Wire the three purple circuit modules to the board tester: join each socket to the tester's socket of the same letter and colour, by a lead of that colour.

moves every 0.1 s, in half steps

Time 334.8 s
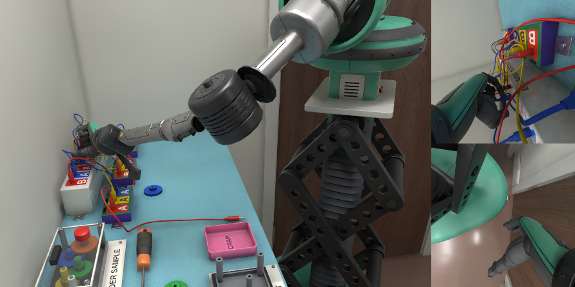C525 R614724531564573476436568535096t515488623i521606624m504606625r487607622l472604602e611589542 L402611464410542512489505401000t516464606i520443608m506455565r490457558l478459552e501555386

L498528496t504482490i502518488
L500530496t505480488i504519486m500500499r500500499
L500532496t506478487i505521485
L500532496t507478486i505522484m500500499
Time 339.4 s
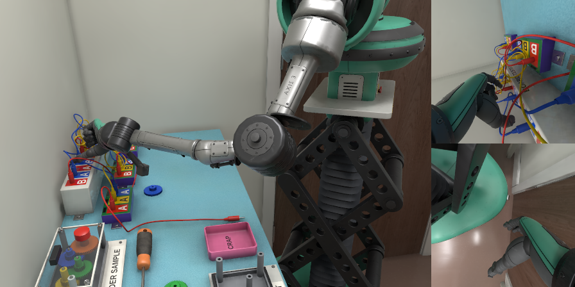C525 R614724530564573476436568536096t515488623i521606624m504606625r487607622l472604602e611589542 L408609461412547512489505401049t515495624i515406624m506457574r490459565l478460558e520574390

L596450470503500456500t499500500i500497499
L607458459503502450500t501500500i501513502l500501501
L615470453506502444500i501516503
L621482452506502442500i501512502
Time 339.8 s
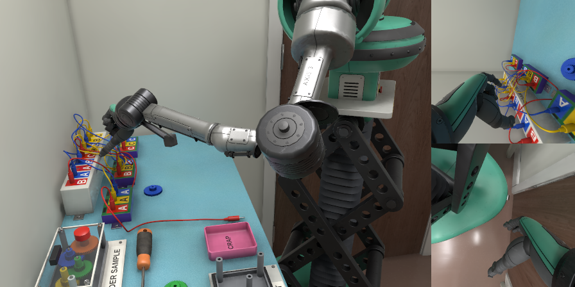C525 R614724531564573476436568536096t515488623i521606624m504606625r487607622l472604602e611589542 L432600453435575515492512401050t515496623i515405623m506457574r490460566l479461560e528565374

L623490452504502444500
L623498452504502444500
L621508452504502442500
L621518452504504442500t499500500
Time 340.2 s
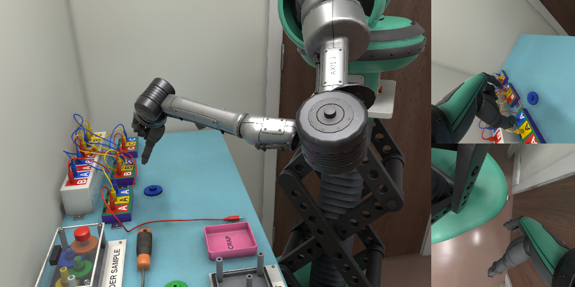C525 R614724531564573476436568535096t515488623i521606624m504606625r487607622l472604602e611589542 L459600443468593518497517402048t515496623i515410624m506457574r490460566l479461560e540558365

L619526452504504442500
L617536452504502442500e560500498
L613546453504502442500t501500500e556504504
L603558459504502444500t501500500e540502503
